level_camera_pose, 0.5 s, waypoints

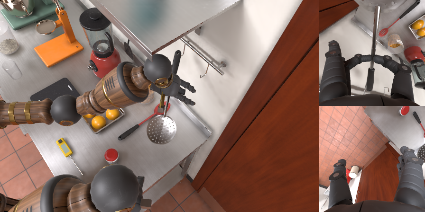R -59 637 81, 0 100 0, 10 0 99, 126, tips 0 -75 145, 23 74 147, 0 74 147, -23 74 147. L 58 730 478, 21 94 29, -96 13 26, 2, tips 0 12 129, 23 -84 143, 0 -7 130, -23 -78 145. Camera 1140, 2 86 50, 100 -3 0
R485659270500600500510500599126t500500500i500500500m500500500r500500500 L515683369521594529404513526002t500500500i500500500m500500500r500500500

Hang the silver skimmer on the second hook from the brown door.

L515686370522593529405514526000t500487491i500496497m500522482
